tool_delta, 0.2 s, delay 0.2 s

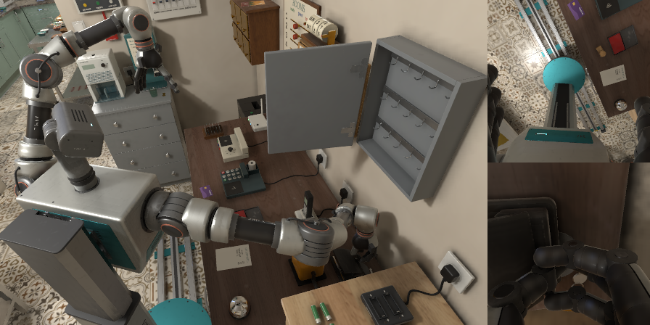R 382 1080 644, 9 99 -7, 97 -8 23, 0, tips 0 -10 145, 23 -16 121, 0 7 145, -23 -16 121. L -360 469 1008, 0 100 0, 96 0 -28, 126, tips 0 76 145, 23 -74 147, 0 -74 147, -23 -74 147. Base. Camera 1861, -5 65 76, 100 8 0

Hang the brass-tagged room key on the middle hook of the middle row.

R500492502500500500501t500499501i500500500m500499499r500499500 L500500500 B500500500
